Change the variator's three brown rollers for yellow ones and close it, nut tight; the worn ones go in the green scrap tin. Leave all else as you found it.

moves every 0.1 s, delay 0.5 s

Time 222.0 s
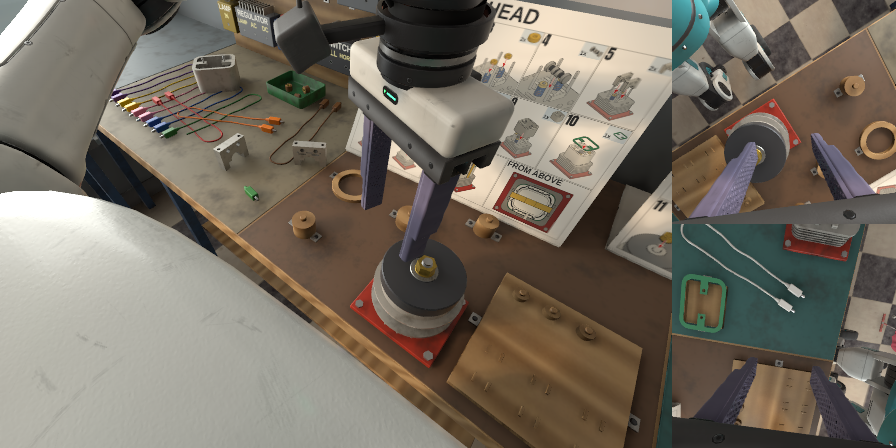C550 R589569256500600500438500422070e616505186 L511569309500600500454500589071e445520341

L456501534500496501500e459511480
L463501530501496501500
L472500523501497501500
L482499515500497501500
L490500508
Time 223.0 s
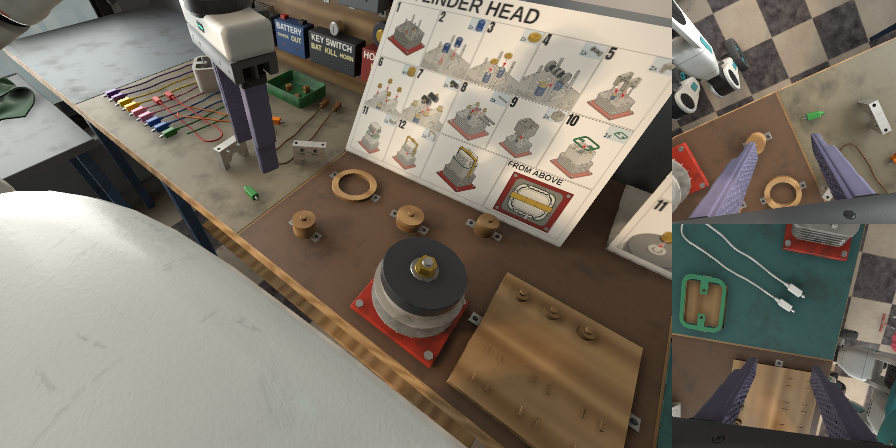C550 R589569256500600500438500422070e616505186 L471569340500600499442501582071e403530327

hold
hold
hold
hold
hold
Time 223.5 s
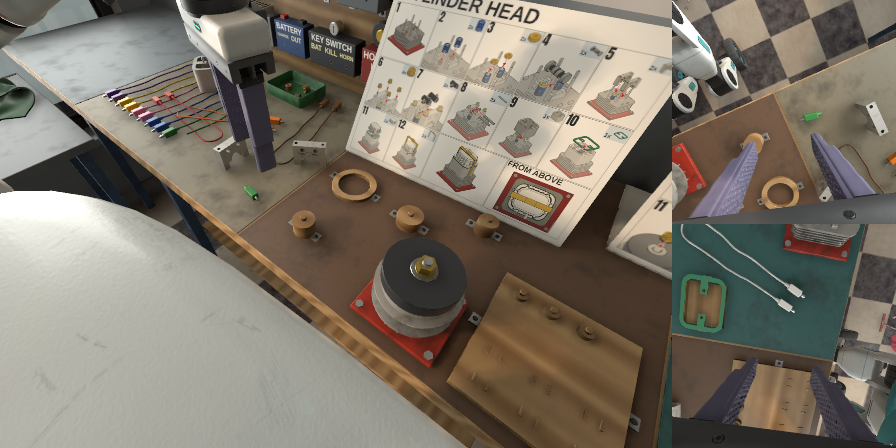C550 R589569256500600500438500422070e616505186 L471569340500600500442500582071e403530327

hold
hold
hold
hold
hold
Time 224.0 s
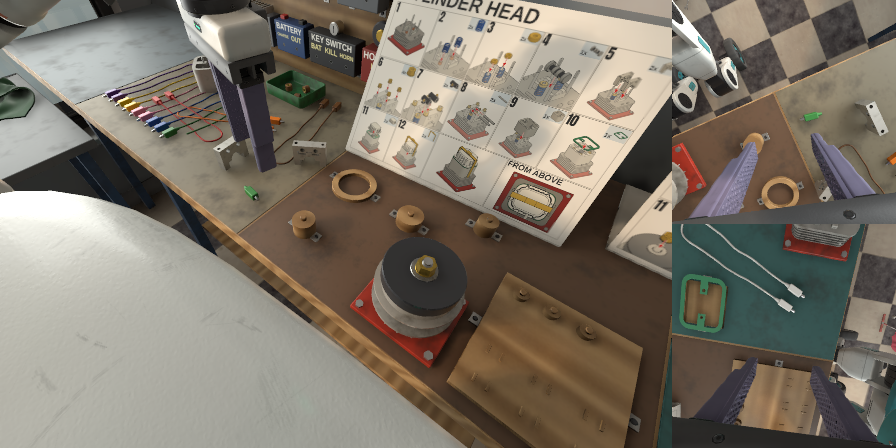C550 R589569256500600500438500422070e616505186 L471569340500600500442500582071e403530327

done
